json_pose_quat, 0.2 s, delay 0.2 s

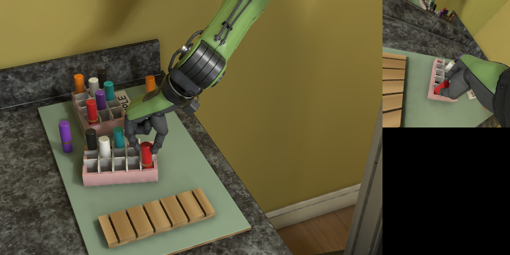R 337 -474 86, 1 -1 -100, 37 -93 2, 8, tips 15 31 124, 15 63 125, 7 44 67, -10 41 59. Base. Camera 1030 86 814, -66 -43 -61, -55 84 0
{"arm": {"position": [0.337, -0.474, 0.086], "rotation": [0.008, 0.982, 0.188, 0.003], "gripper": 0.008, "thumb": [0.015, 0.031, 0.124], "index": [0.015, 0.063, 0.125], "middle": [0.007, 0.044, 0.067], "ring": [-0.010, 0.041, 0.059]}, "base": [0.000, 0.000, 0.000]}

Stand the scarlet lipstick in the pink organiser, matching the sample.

{"arm": {"position": [0.337, -0.474, 0.085], "thumb": [0.015, 0.030, 0.124], "index": [0.015, 0.064, 0.125]}}
